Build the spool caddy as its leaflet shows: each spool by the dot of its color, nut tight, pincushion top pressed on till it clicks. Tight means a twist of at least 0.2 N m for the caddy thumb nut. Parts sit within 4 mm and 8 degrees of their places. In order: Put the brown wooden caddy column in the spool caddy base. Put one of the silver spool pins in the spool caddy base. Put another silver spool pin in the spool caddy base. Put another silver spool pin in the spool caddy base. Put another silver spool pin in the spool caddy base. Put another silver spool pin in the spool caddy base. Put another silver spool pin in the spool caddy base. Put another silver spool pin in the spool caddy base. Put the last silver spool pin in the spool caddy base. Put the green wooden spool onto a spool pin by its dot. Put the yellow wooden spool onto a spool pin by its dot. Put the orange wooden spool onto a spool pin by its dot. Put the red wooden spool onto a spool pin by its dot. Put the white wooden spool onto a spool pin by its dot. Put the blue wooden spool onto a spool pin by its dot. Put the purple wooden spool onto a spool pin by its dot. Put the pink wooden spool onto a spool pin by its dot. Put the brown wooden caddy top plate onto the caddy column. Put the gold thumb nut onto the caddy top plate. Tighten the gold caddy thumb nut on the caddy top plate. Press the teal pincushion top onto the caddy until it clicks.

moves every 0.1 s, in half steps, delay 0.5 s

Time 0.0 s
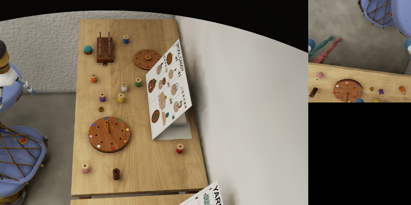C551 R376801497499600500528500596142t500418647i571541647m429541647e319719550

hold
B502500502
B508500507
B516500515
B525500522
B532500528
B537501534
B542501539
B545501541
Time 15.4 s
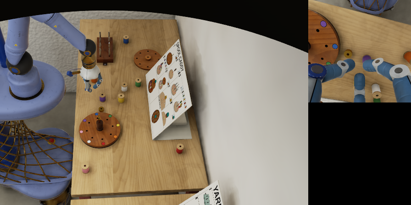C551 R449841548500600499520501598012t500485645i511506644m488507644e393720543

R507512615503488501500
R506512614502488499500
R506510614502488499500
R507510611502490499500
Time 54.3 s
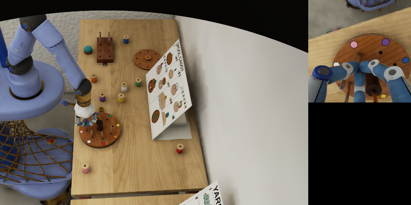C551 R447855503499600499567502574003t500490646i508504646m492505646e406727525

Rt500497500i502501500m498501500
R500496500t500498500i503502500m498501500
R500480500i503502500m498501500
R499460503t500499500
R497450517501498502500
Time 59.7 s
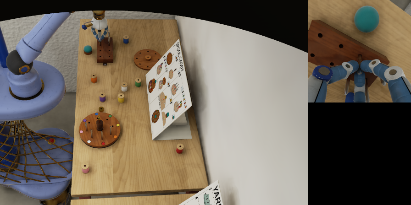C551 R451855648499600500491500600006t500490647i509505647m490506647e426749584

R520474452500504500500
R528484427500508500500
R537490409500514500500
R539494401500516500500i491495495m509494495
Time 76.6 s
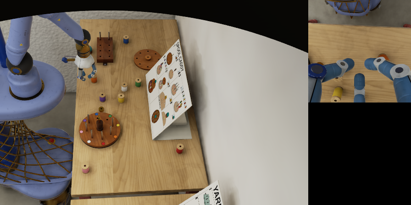C551 R440847568499600499538502592020t500482646i515509647m484509647e395721546

R514500614502480499500
R515502613502480499500
R516500611502482499500
R518500610502482499500
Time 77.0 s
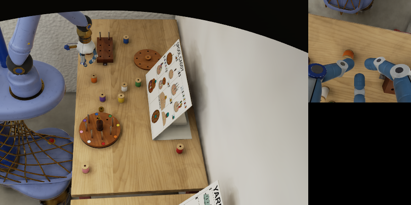C551 R439847595499600499522501597020t500482646i515509647m484509647e403724553

R519500612502484499500
R519500612504484498500
R519500607504486498500
R517500595502488499500
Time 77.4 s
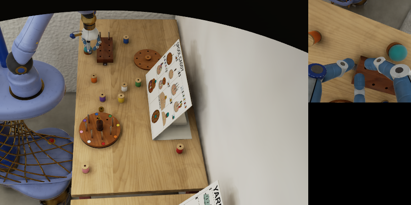C551 R442847616499600499510501600020t500482646i515509647m484509647e414731563

R516502579502492499500
R512502559
R508500538502498499500
R504498521
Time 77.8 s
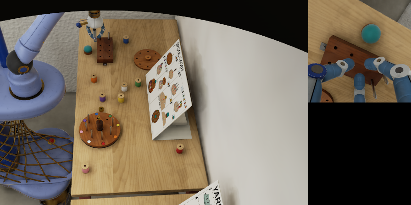C551 R446847639499600499498501600020t500482646i515509647m484509647e422741576

hold
hold
hold
R501512497
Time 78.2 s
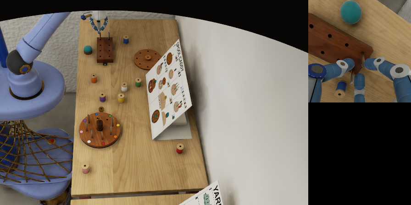C551 R449847657499600499491501600020t500482646i515509647m484509647e425751587

R501526497
R502532499
R500530500t500502500i497499500m502499500
R499526498t500504500i495498500m504498500
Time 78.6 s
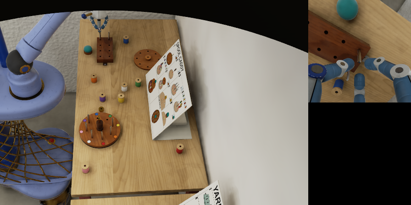C551 R450847659500600500491500600020t500482646i515509647m484509647e425752589

R499518498t500504500m504498500
R500508500t500504500i495497500m504498500
Rt500504500i495497500m504498500
Rt500504500i495497500m504497500
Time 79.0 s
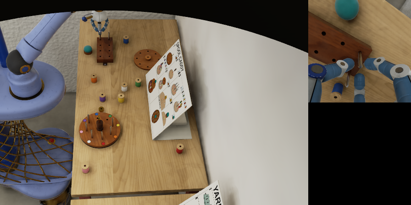C551 R450852659500600500491500600020t500482646i515509647m484509647e426754590

Rt500504501i495497500m505497500
Rt500501500i498499499m502499499
R499498498t500504498i493496496m506497496
R500482500t500508495i488493492m511494493
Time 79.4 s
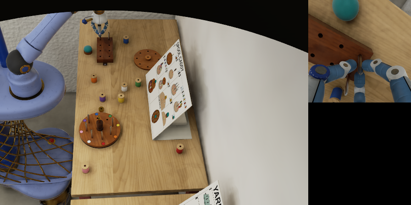C551 R450855659500600500491500600011t500486646i511507647m488507647e427756591

R501464497t500511494i486491490m514492491
R503458489t500510494
R506464477i487492491
R513474451
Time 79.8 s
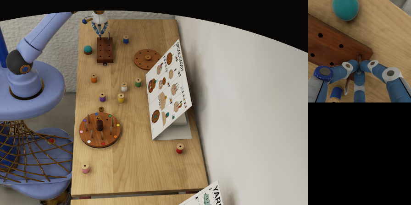C551 R450855659500600500491500600005t500489647i508505648m490505647e427756591

R522484424
R529490402500502500500
R529494395500504500500
R529496391
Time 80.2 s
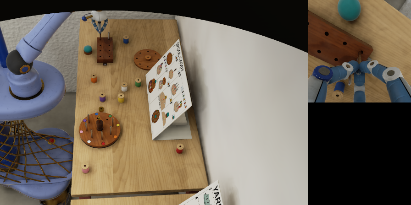C551 R450849657500600500491500600002t500490646i506504646m491505646e426753589

R529498391498504501500
R531498390498504501500
R530498392498504501500
R530498392498504501500
